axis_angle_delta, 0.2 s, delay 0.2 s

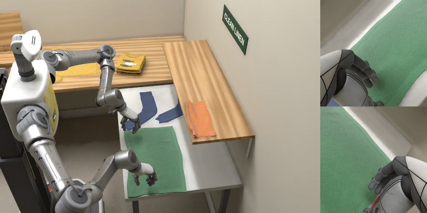R 519 -281 836, -14 -3 -99, 96 25 -14, 36, tips 14 24 134, 25 77 135, 7 76 135, -11 78 131. L 481 87 839, -16 2 -99, -96 23 16, 36, tips 14 -25 134, 25 -76 135, 6 -77 135, -11 -77 132. Base. Camera 443 -1324 2194, 11 76 -64, 99 -15 0

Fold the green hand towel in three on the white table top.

right position: 7.0 -0.1 2.1; rotation: 0.08 -0.35 0.94 30.7; gripper: 3.6; thumb: 0.0 0.0 0.0; index: 0.0 0.0 0.0; middle: 0.0 0.0 0.0; ring: 0.0 0.0 0.0
left position: 0.5 -10.2 2.4; rotation: -0.12 -0.26 -0.96 28.0; gripper: 3.6; thumb: 0.0 0.0 0.0; index: 0.0 -0.1 -0.1; middle: 0.0 0.0 0.0; ring: 0.0 0.0 0.0
base: 0.0 0.0 0.0
